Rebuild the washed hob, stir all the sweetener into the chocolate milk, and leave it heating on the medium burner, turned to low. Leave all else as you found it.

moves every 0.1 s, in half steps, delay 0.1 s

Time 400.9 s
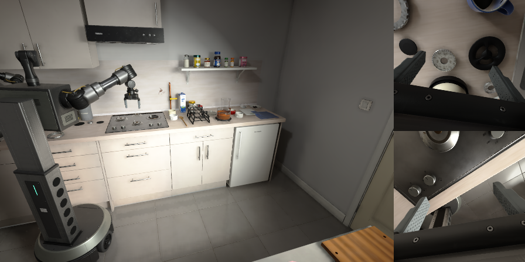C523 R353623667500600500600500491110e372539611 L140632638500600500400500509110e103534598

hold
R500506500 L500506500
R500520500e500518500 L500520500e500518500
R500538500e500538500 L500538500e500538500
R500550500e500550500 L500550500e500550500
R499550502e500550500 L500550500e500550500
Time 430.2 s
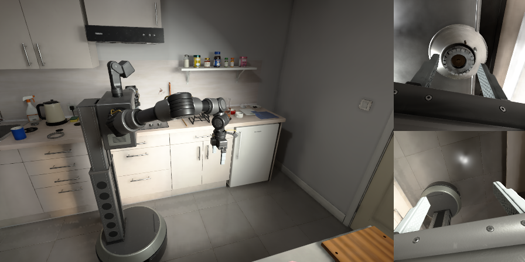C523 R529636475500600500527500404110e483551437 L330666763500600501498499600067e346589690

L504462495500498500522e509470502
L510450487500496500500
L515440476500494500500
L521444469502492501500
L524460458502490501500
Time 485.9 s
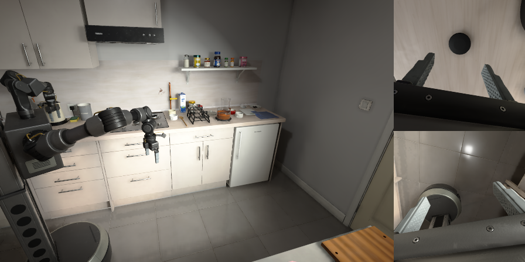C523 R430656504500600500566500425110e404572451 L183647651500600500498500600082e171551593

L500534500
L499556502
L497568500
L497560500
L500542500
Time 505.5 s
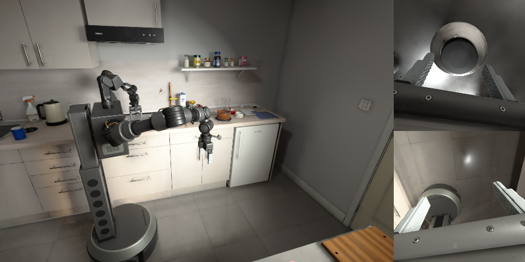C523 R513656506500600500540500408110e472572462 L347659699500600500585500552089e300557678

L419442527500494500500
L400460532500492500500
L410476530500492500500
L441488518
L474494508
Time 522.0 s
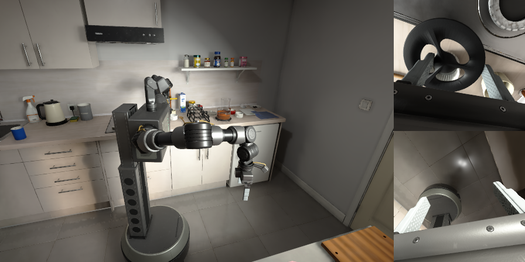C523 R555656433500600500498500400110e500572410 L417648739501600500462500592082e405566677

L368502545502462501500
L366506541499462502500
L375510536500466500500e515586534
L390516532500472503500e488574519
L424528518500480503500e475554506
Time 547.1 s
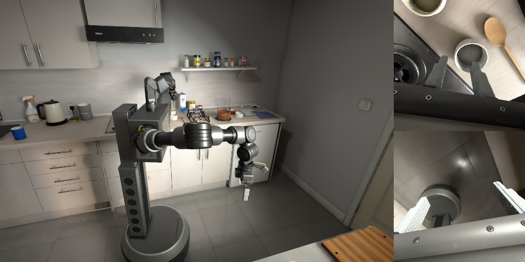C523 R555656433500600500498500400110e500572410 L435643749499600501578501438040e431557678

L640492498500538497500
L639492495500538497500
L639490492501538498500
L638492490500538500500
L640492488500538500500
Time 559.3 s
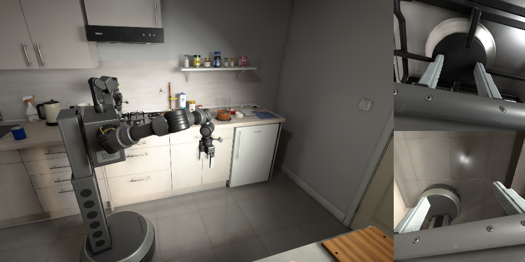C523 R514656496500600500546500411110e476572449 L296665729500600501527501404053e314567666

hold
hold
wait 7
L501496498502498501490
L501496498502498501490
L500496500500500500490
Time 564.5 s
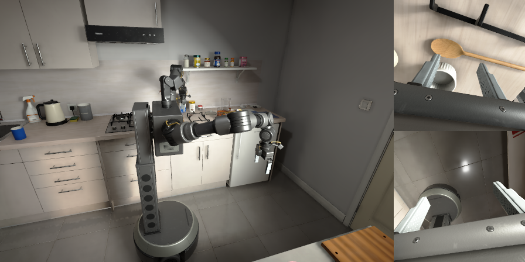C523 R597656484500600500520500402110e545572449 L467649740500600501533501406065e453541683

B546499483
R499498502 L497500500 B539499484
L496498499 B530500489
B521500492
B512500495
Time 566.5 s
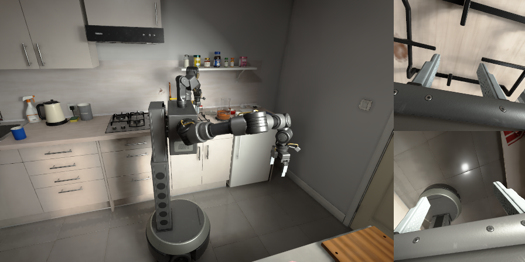C523 R615656478500600500514500401110e564572447 L500656743500600501528501404065e488545690

L500538500
L498534499
L501528498
L500518500
hold
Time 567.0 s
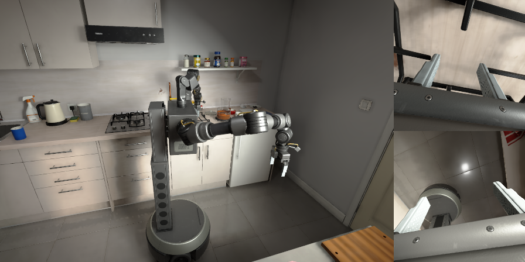C523 R615656478500600500514500401110e564572447 L501665743500600500528500404065e489551694

hold
hold
hold
L500502500500502500536
L500504500
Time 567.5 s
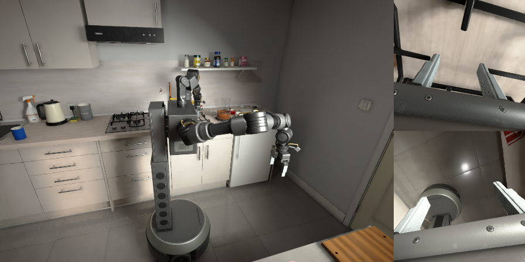C523 R615656478500600500514500401110e564572447 L500666743500600501528501404065e489551695

L500504500
hold
hold
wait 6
L500484500
L499462502
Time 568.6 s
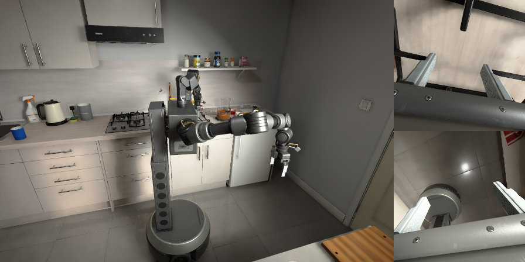C523 R615656478500600500514500401110e564572447 L501666743500600500527500404077e489552695

L499430502
L498406499
L499394494
L498396496
L500420497
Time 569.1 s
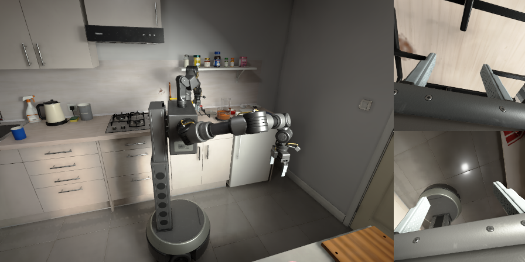C523 R615656479500600500514500401110e564572447 L500649744500600500527500404077e487543688

L500444500
L500468500
hold
L500492497
hold
hold
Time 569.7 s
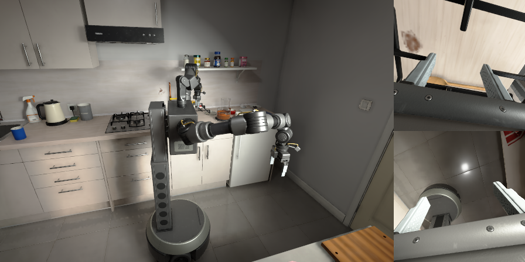C523 R615656479500600500514500401110e564572447 L500640744500600501527501404077e486538683

hold
B499500500
B493500500
B481500500
B467500499
B454500499
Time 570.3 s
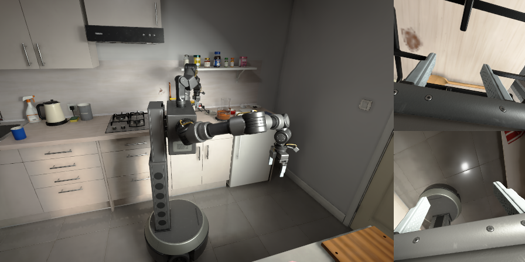C523 R611657478499600500515500401110e561572447 L497641743499600501527501404077e483538683

B444500499
B438500499
L500492497498500499500 B435500499
B438500499
B442500499
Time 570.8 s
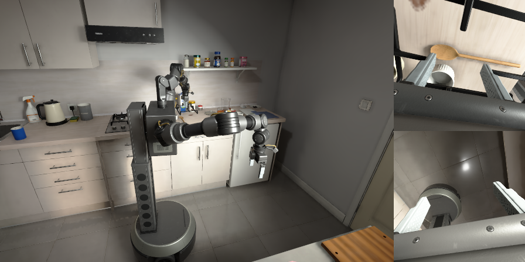C523 R580656473500600500514500401110e532572442 L466640739500600500527500404077e454538679

B448500499
B460500499
B473500500
B487500500
hold
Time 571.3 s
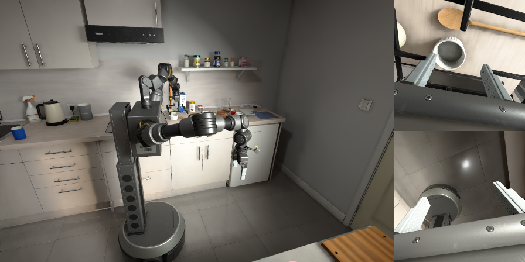C523 R557655470500600500514500401110e508572438 L444640736500600500526500404077e431538675

hold
hold
hold
hold
hold
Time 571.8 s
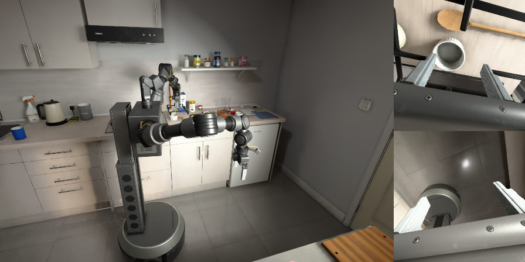C523 R558656470500600500514500401110e507572438 L445640736500600500526500404077e430538675

hold
hold
hold
hold
L498498496500500500500
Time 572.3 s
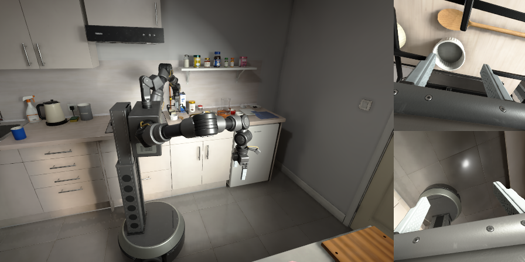C523 R558656470500600500514500401110e507572438 L445641736500600500526500404077e430538675

L500498497
hold
hold
L484490501
L462490504
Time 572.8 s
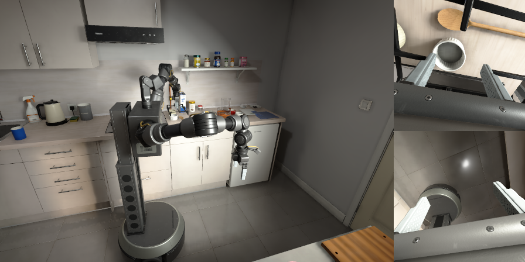C523 R558656470500600500514500401110e507572438 L445641736500600501526501404077e430538676

L433492509
L406494514
L390494519
L381492521
L381492521
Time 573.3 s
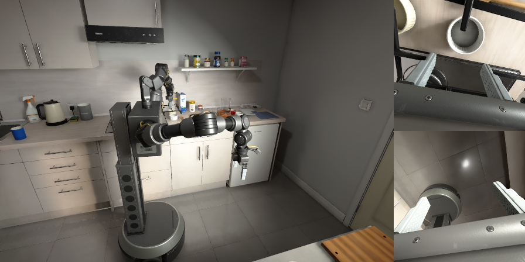C523 R558656470500600500514500401110e507572438 L426641740500600500526500403077e422538677

L381496518
L383498519
L381500521
L386504521
L390510519
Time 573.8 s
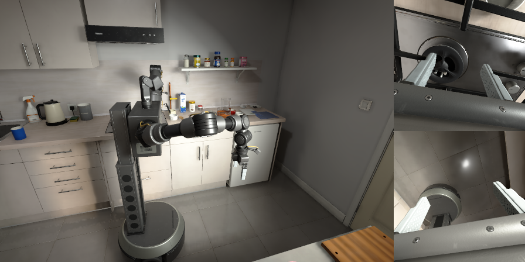C523 R558656470500600500514500401110e507572438 L396643745500600500526500403077e408542681

L409522514
L434534510
L464540505500498500500
L484538501
L497522498
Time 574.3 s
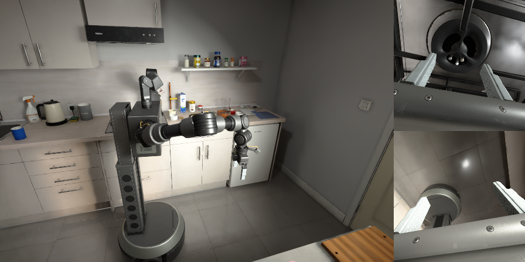C523 R558656470500600500514500401110e507572438 L379652748500600501526500404077e397550687

L501506496
hold
hold
hold
hold
hold
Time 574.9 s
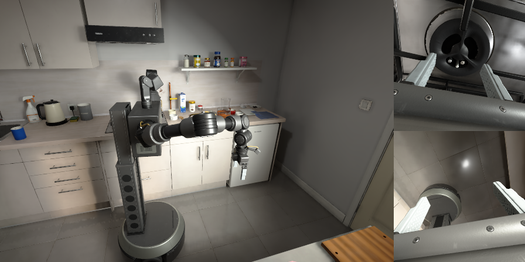C523 R558656470500600500514500401110e507572438 L379655748500600501527501404077e397552688

hold
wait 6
L501510498
L501530498
L502540497
L501532498500498500500
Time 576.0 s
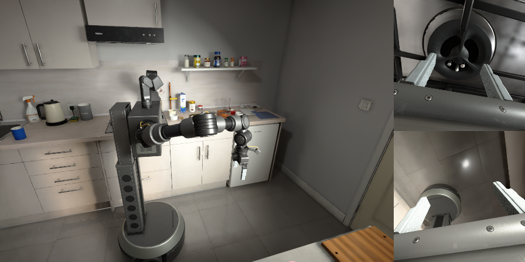C523 R558656470500600500514500401110e507572438 L379659748500600501527501404077e396554690

L500520497
L501514496
L501508496
L501508496
hold
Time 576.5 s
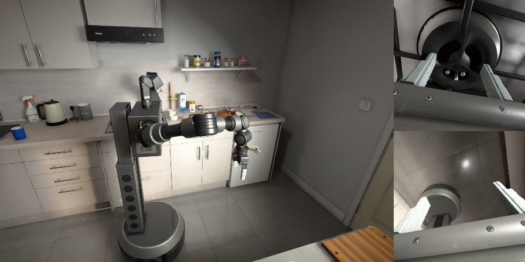C523 R558656470500600500514500401110e507572438 L379665748500600500528500404077e396558692

L500502497
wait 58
L500502497500500500487
hold
L500500497
hold
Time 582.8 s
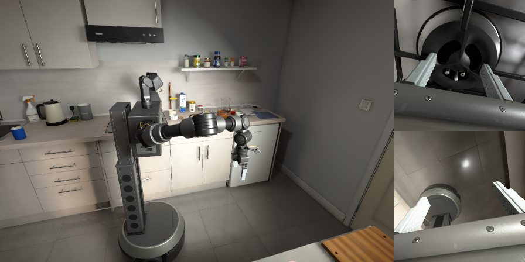C523 R558656470500600500514500401110e507572438 L379666748500600500528500404069e396559692

L500498500
hold
hold
L500484500
L500460500500500500472
L508436506506500502500
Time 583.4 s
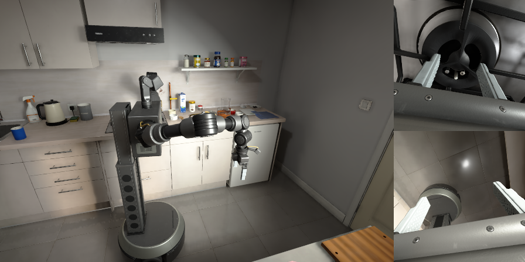C523 R558656470500600500514500401110e507572438 L379665748500600500528500404064e396558692

L519428515515500504500
L543434540531500509500
L570448566552500514500
L595460587568500519500
L604466594576502522500
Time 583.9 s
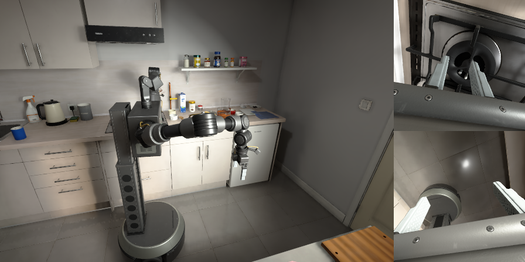C523 R558656470500600500514500401110e507572438 L389649758493596526527527407036e404547686

L606468595579502522500
L606470595581500522500e620528511
L606470595581500522500e630556521
L605472593580500523500
L608472589579500522500
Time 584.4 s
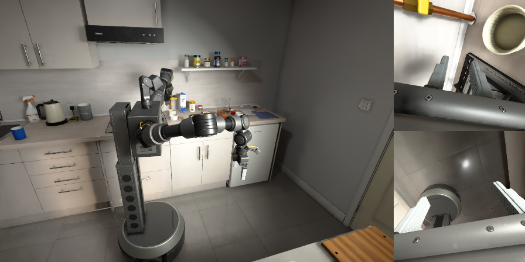C523 R558656470500600500514500401110e507572438 L414641781478557579516582445036e431550686

L610472586579502522500e586634545
L596476573570502518500e544634548
L569480552555500514500e513616542
L534486531534498508500e504582528
L510490513518500503500e499536512
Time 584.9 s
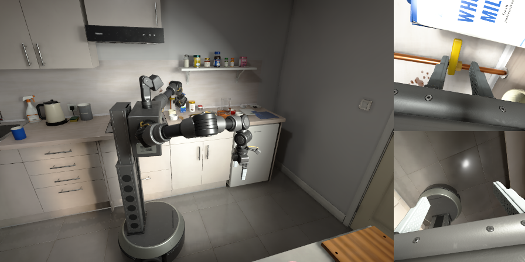C523 R558656470500600500514500401110e507572438 L437635798473504596501600496036e449578696

L502494501
hold
hold
L493500522499498502500e483508510
L487500540e468514516
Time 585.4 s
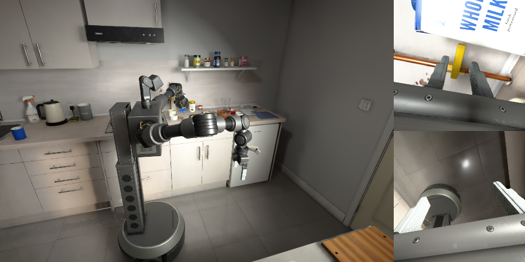C523 R558656470500600500514500401110e507572438 L438634799473500596500600500036e449583697

L483500550e459522521
L485500544e463522519
L488498539e465520516
L492498534e470518513
L494500521e481512508
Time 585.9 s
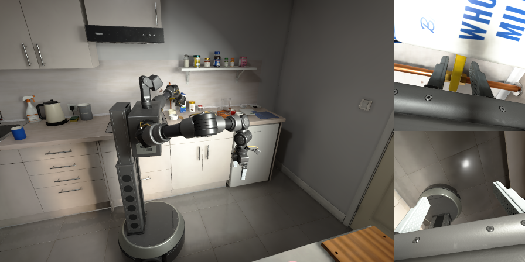C523 R558656470500600500514500401110e507572438 L434634810472500596499600500036e440587701

hold
L500500500
L501498498500500500464
hold
hold
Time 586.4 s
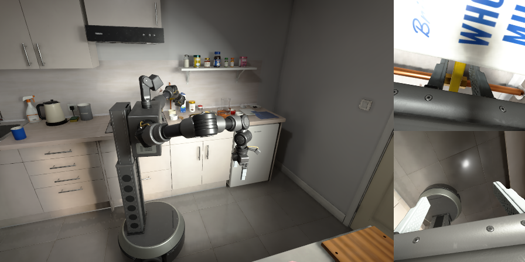C523 R558656470500600500514500401110e507572438 L434634812472500596499600500036e438589702

hold
hold
hold
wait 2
L498492499504500485500
L497484498509500469500
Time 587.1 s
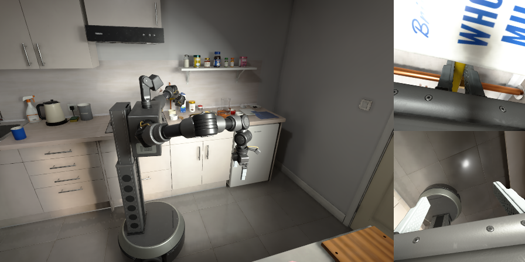C523 R558656470500600500514500401110e507572438 L434635812472500596500600500018e438589702

L495474496514500455500
L494466495515500446500
L492458497517500445500
L489456494518500443500
L488456493518500446500
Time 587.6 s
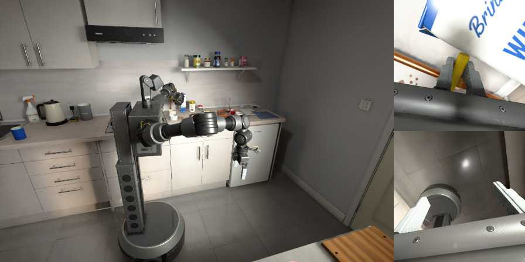C523 R559656470500600500514500401110e507572438 L433632812473502596532594508020e432585703

L483452492518500446500
L482452491518498446500
R498500493 L476454492520498445500
L474458491518498446500
L470460490518498446500
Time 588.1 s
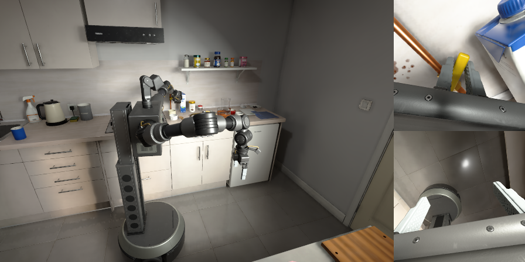C523 R559656470500600500514500401110e507572438 L431627811474502596567572517020e422580703

R495500494 L468462489518498446500
L467466487518496446500
L464468488518496446500
L464472488517496448500
L461476488517496448500
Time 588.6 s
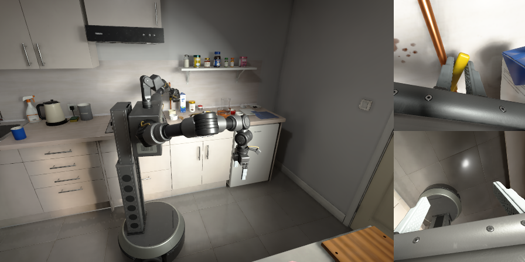C523 R559656470499600500514500401110e507572439 L427623810474501597590537523020e414577703

L460478487517496448500
L460482487518496446500
L460486487517496448500
L461488488515496451500
L464490488511498458500
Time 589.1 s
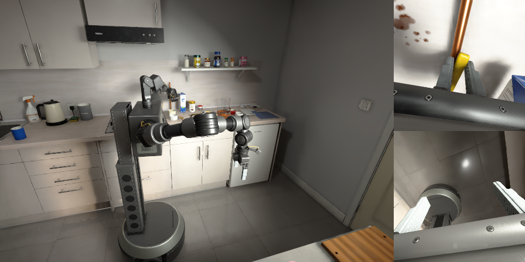C523 R559656470499600500514500401110e507572439 L422621808474500597596497526020e406577702

R492496494 L473492489508498473500
hold
hold
hold
L489500494501498496515
L498500493500500500500
